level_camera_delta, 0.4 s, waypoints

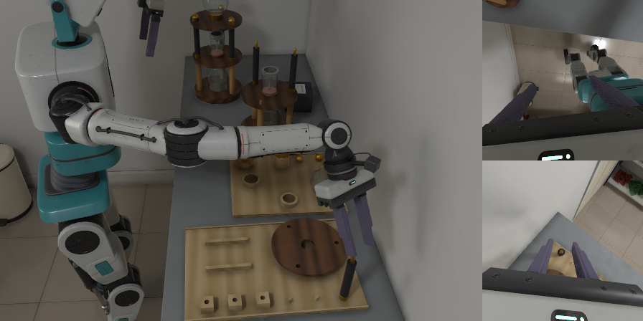R 265 770 658, 28 87 -42, -83 0 -55, 44. L -311 640 1409, -25 97 -8, 32 0 -95, 128. Base. Camera 984, 0 63 78, 100 0 0

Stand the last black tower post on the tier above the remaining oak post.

R499631499500500500500 L500500500 B500500500
